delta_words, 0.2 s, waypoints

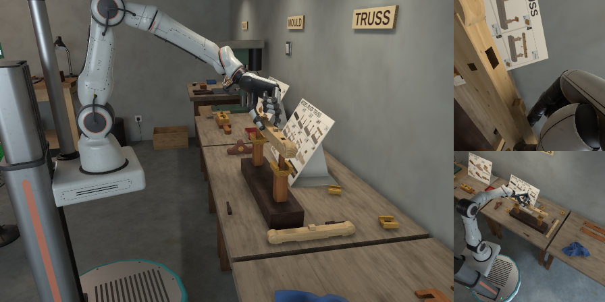R 141 320 1082, 10 77 -63, 99 1 16, 13, tips 22 43 176, 23 89 177, 10 64 89, -15 61 80, -31 60 72. Base. Camera 592, -1 36 93, 100 2 0

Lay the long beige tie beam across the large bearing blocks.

R left 1 down 6 cw 1 tipright 1 close 13t502527491i504473490m500499501r500500500l501500500 B500500500
